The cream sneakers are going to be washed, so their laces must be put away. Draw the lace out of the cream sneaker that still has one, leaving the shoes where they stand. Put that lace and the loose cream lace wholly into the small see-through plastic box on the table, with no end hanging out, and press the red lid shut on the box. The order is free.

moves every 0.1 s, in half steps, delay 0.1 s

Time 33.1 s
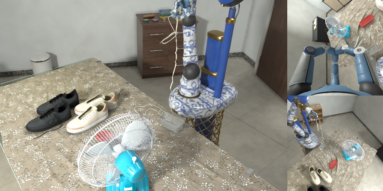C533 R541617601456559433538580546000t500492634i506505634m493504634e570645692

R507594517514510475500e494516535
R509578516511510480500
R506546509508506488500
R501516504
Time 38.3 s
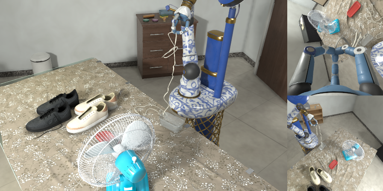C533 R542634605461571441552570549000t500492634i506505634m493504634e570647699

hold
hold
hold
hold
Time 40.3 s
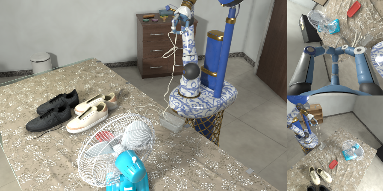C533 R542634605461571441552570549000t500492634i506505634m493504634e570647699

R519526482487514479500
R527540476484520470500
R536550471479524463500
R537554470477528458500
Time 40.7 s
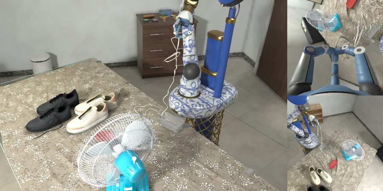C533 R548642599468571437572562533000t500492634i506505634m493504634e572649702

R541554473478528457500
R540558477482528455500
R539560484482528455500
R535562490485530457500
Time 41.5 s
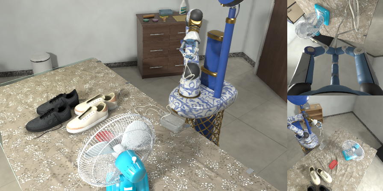C533 R564669593483571431598506482000t500492634i506505634m493504634e582654712

R509520501497510486500
R504506499
R501502502501500497500
hold
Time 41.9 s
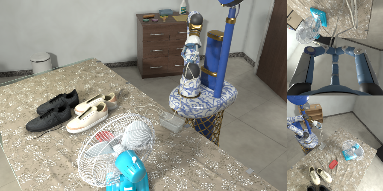C533 R565672593485571431597499478000t500492634i506505634m493504634e583655712

hold
hold
hold
hold
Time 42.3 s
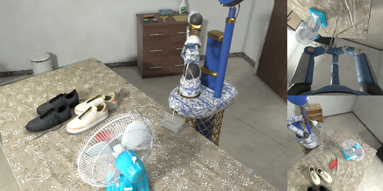C533 R565672593485571431598499478000t500492634i506505634m493504634e583655712

hold
hold
hold
hold
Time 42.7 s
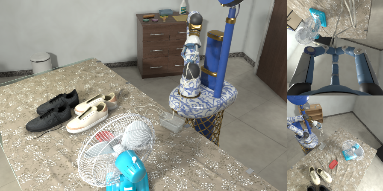C533 R565672593485571431598499478000t500492634i506505634m493504634e583655712

hold
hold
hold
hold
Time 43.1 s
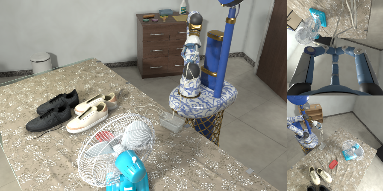C533 R565672593485571431598499478000t500492634i506505634m493504634e583655712

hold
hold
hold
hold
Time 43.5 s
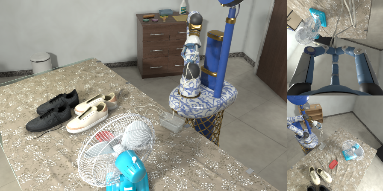C533 R565672593485571431598499478000t500492634i506505634m493504634e583655712

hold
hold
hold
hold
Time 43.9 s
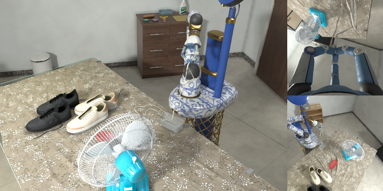C533 R565672593485571431598499478000t500492634i506505634m493504634e583655712

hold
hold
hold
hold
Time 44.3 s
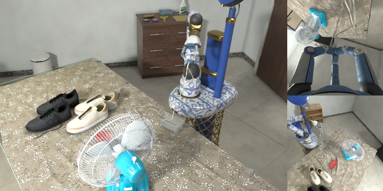C533 R565672593485571431598499478000t500492634i506505634m493504634e583655712

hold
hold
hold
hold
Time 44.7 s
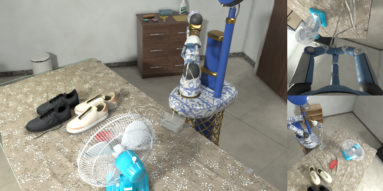C533 R565672593485571431598499478000t500492634i506505634m493504634e583655712

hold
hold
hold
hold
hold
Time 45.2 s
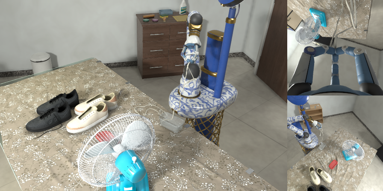C533 R565672593485571431598499478000t500492634i506505634m493504634e583655712

R493508477498508494500
R487518451497518486500
R479528431493526477500
R474532429491532471500
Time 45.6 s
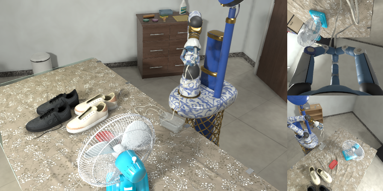C533 R562675584484571431594489467000t500492634i506505634m493504634e585650705

R470532458491536471500
R470530489491538473500
R471526509491540473500
R470526512493540473500
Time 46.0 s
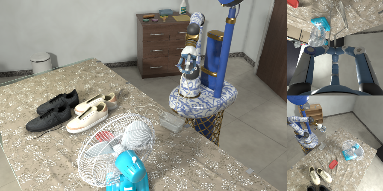C533 R556682579480571432576468444000t500492634i506505634m493504634e590648700

R468528513496540474500
R469528515498540473500
R476530520500540472500
R481532527501540471500
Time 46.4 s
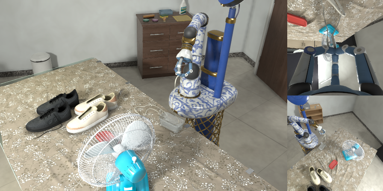C533 R549689583476574437548453426000t500492634i506505634m493505634e595648697

R487536538503542471500
R492540544503542471500
R493538548504542473500
R495540547503542471500e519506503
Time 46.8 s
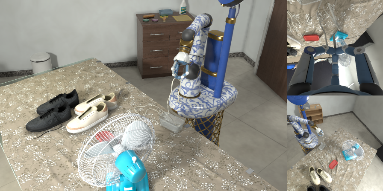C533 R547697592474581447511448415000t500492634i506505634m493505634e601649697

R500544537503542471500e507502501
R506548530505544470500e507498491
R513550521505544470500
R516550517505544470500
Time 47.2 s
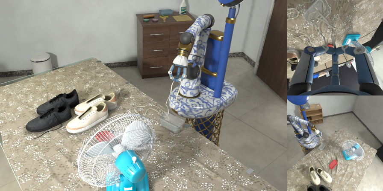C533 R548708599478588457472452417000t500492634i506504634m493505634e604649696

R513546516507540474500
R510540515506536478500
R507524508503522486500
R503510503502508495500
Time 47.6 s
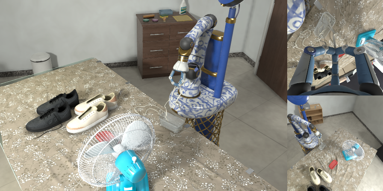C533 R550716602482592465445462426000t500492634i506504634m493505634e606648691

hold
R500500500500500500500
hold
hold
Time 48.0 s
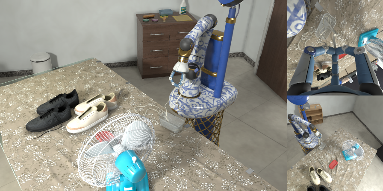C533 R550717602483592466444462426000t500492634i506504634m493505634e606648691

hold
hold
hold
hold
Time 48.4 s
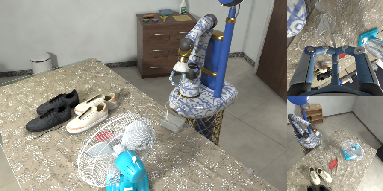C533 R550717602483592466444462426000t500492634i506504634m493505634e606648691

hold
hold
hold
hold
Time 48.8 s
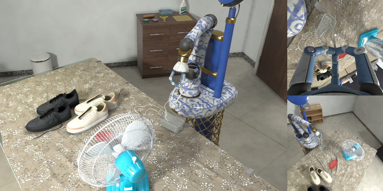C533 R550717602483592466444462426000t500492634i506504634m493505634e606648691

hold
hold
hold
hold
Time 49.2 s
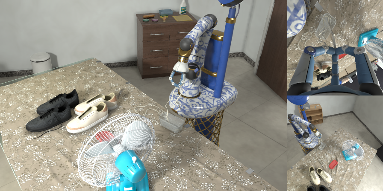C533 R550717602483592466444462426000t500492634i506504634m493505634e606648691

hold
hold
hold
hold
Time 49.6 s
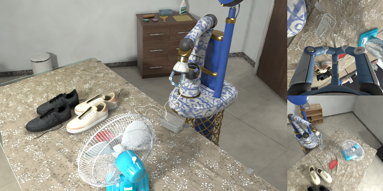C533 R550717602483592466444462426000t500492634i506504634m493505634e606648691

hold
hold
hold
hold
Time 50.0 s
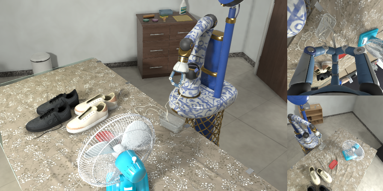C533 R550717602483592466444462426000t500492634i506504634m493505634e606648691

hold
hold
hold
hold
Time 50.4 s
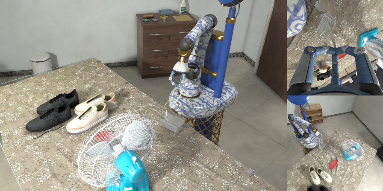C533 R550717602483592466444462426000t500492634i506504634m493505634e606648691

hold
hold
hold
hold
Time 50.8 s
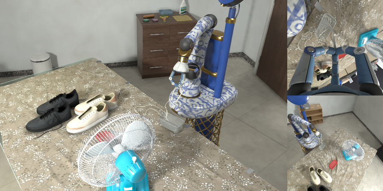C533 R550717602483592466444462426000t500492634i506504634m493505634e606648691

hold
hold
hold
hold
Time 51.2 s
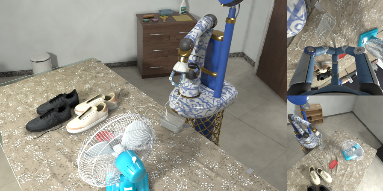C533 R550717602483592466444462426000t500492634i506504634m493505634e606648691

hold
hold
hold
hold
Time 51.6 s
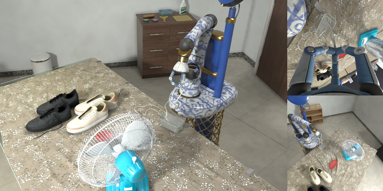C533 R550717602483592466444462426000t500492634i506504634m493505634e606648691

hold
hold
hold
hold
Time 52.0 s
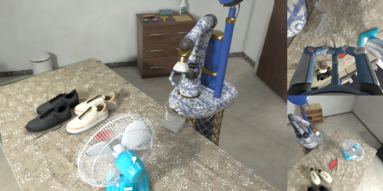C533 R550717602483592466444462426000t500492634i506504634m493505634e606648691

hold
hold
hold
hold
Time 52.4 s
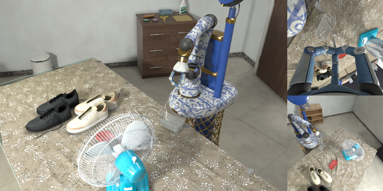C533 R550717602483592466444462426000t500492634i506504634m493505634e606648691

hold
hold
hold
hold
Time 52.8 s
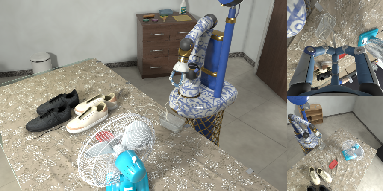C533 R550717602483592466444462426000t500492634i506504634m493505634e606648691

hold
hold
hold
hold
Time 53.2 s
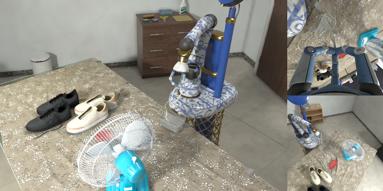C533 R550717602483592466444462426000t500492634i506504634m493505634e606648691

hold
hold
R493506499500510496500
R488514496502524488500
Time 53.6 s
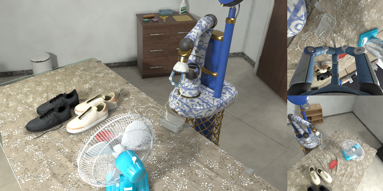C533 R550717602483593466442463428000t500492634i506504634m493505634e606647690

R483522494502536484500
R480526493502544484500
R477528492504548483500
R477528492504548483500
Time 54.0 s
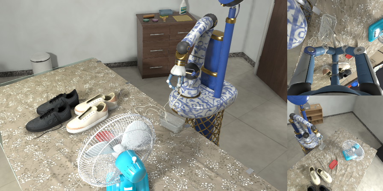C533 R546723601485595474418473449000t500492634i506504634m493505634e603644680

R479530496504548483500
R488534503505546485500
R506544515509540485500
R524554527513534484500
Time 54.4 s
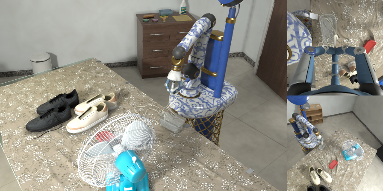C533 R544731602490598483403486479000t500492634i506504634m493505634e598641672

R534556525511536485500
R536558516512542487500
R535556506512546487500
R529552497509548490500
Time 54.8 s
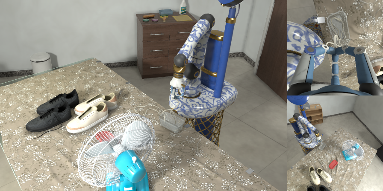C533 R551744606497600494400497509000t500492634i506504634m493505634e594640667

R517546483504550494500
R503538469503550497500
R491534463503550497500
R489532461501552497500
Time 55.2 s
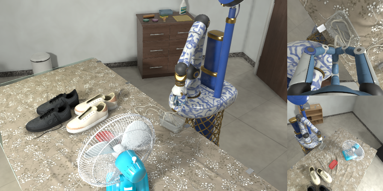C533 R553753600499600498410500544000t500492634i506504634m493505634e583639657

R490530459502552499500
R491530456504552499500
R491530452502550499500
R491530450500550500500
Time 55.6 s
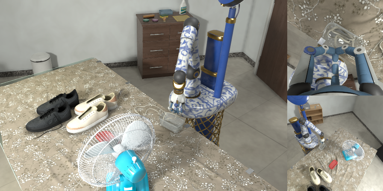C533 R551760591500600500434500575000t500492634i506504634m493505634e566641647

R492530449501552502500
R491530452499550503500
R497526467498540501500
R503522486498530501500
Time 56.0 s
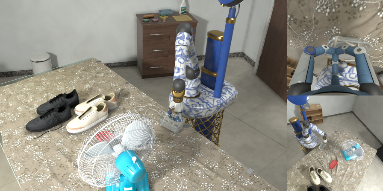C533 R550766581501600500464500593000t500492634i506504634m493505634e558645637

R510518509
R514516524498504501500
R515516533
R516516535
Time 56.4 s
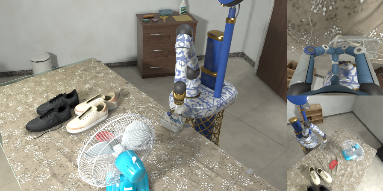C533 R553770585500600499470501596000t500492634i506504634m493505634e559645637

R516516535
R515514533
R512510523
R508506514
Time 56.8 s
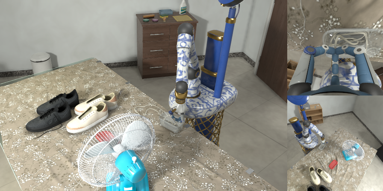C533 R556773591500600499470501595000t500492634i506504634m493505634e561644638

R503504507
hold
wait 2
Rt500508494i491494492m509494492
R499498498503502501500t500504496i495496495m505496495
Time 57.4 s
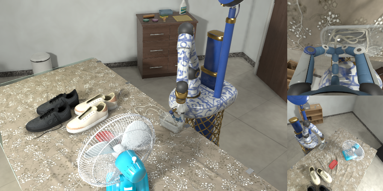C533 R556774592500600500470501595000t500492634i506504634m493505634e561644639

Rt500497498i502501498m498500498
R500498500500500500500t500498499i502500499m499500499
R498498501t500493500i507504500m494503500
R498498501t500497501i504502501m497502501
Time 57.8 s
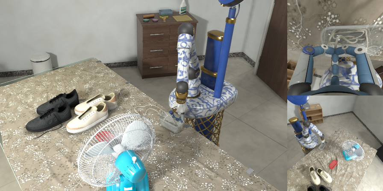C533 R556773592500600500471500596003t500490632i508505632m492505632e561644638

R498498501t500493500i507504500m493504500
R498496501t500498500i502501500m498501500
R500496500t500493500i506503500m494504500
R500494500t500498500i502501500m498501500
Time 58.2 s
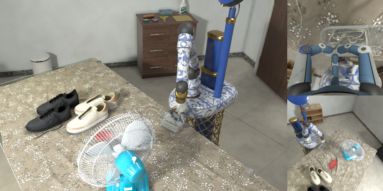C533 R556773592500600500471500596015t500484633i514508632m487508633e562644639

R498494501t500493500i506504500m494504500
R498494501t500499500i502501500m498501500
R498494501t500494500i506503500m494503500
R498490501t500494500i506503500m494503500
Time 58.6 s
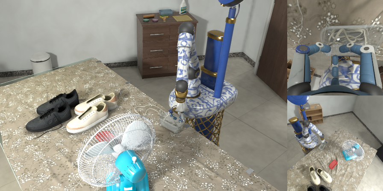C533 R555772592500600500471500596025t500479633i518510633m482510633e562643640

R494476502500496500500m494503500
R491462504500492500500
R487450505500486500500
R481444506500478500500t500499500
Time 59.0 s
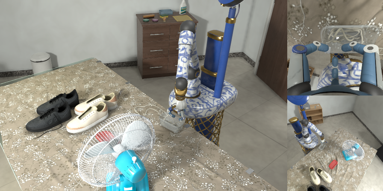C533 R554766593500600500467500594038t500473633i523513633m476513633e567641646

R470440510498466501500
R462442513494458502500
R466450512494460502500
R475462508497468503500
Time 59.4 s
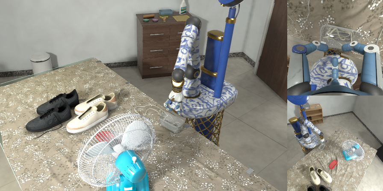C533 R547753595498600497444502583039t500472633i524513633m476514633e576639654

R484478504499482503500
hold
hold
hold
